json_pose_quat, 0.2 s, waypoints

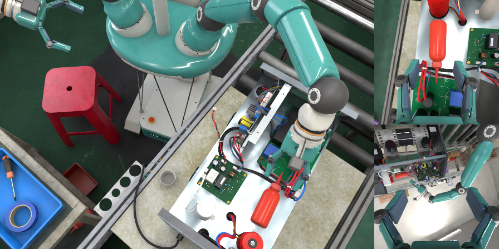R 394 -73 1248, -18 86 -48, -97 -7 23, 96. L 558 530 1155, 54 -1 -84, -18 -98 -11, 58. Camera 777 376 1876, -35 -14 -93, -34 94 -1
{"right": {"position": [0.394, -0.073, 1.248], "rotation": [0.265, -0.589, 0.627, 0.435], "gripper": 0.096}, "left": {"position": [0.558, 0.530, 1.155], "rotation": [0.027, -0.954, 0.102, -0.280], "gripper": 0.058}}

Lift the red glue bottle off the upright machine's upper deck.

{"left": {"position": [0.572, 0.530, 1.132], "rotation": [0.025, -0.955, 0.102, -0.277]}}
